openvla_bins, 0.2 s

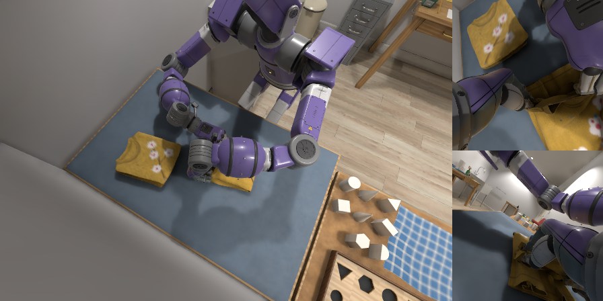R -2 -21 826, 45 56 70, 78 14 -61, 0, tips 14 36 123, 22 48 125, 4 46 125, -12 47 122. L -61 90 775, 48 46 74, 85 -2 -53, 0, tips 14 -43 125, 22 -53 126, 2 -49 124, -13 -47 122. Base. Camera 785, 3 -40 -92

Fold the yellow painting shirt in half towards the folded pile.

127 127 128 129 127 129 0 125 110 141 130 145 137 127 142 132 127 138 129 127 127 128 129 127 129 0 124 150 144 130 109 138 127 117 132 127 118 129 128 128 128
